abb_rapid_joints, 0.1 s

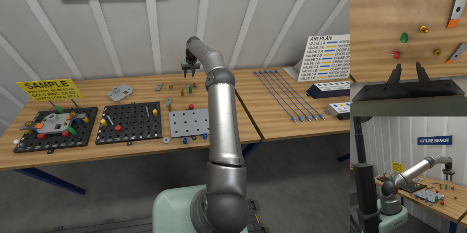R joints 13 63 28 41 -26 68 6, 795 -44 109, 20 0 -98, 0 100 0, 40. Torso joints 510. Base. Camera 8 141 666, 62 -7 -78, -12 -99 0
MoveAbsJ [12.9,62.7,28.0,41.0,-26.1,68.5,5.5], vmax, fine, tool0;
g_MoveTo 39.6;
Set_torso [509.9];
Set_base [0.0,0.0,0.0];

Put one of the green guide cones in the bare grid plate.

MoveAbsJ [14.2,59.4,27.8,45.0,-24.3,76.8,5.3], vmax, fine, tool0;
